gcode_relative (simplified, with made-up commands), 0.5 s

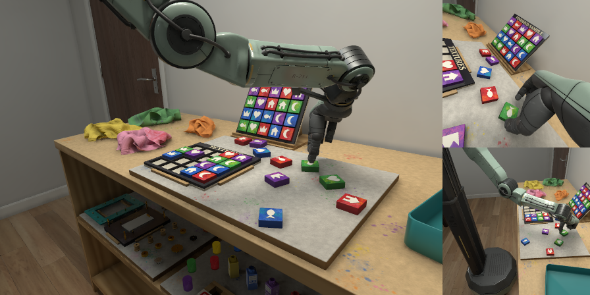R 672 -209 70, -8 15 -98, 88 48 0, 33, tips 20 20 149, 19 92 150, 8 52 89, -13 48 79. Base. Camera -26 -542 348, 68 65 -33, 68 -73 -5

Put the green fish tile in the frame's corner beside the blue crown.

G91 G1 X0.5 Y1.7 Z0.0 A0.0 B0.0 C0.0 S33.1
